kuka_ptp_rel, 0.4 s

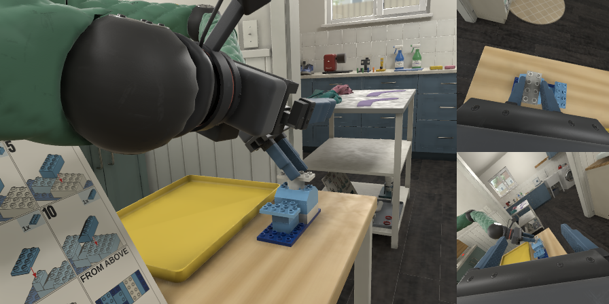R joints 82 68 -98 99 4 35 -86, 826 -321 275, 40 91 -12, 85 -41 -33, 110. L joints 85 27 -106 102 -138 55 74, 842 -48 99, 59 -22 -77, -35 -94 0, 31. Torso joints 720. Base. Camera 851 -747 314, -18 95 -24, 98 17 -7

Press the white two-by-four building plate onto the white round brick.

R: PTP_REL {A1 0.09, A2 0.33, A3 0.03, A4 0.55, A5 -0.05, A6 -0.24, A7 -0.06}
L: PTP_REL {A1 0.22, A2 0.38, A3 0.31, A4 1.01, A5 -0.93, A6 0.64, A7 0.55}
L: GRIP(43.6)
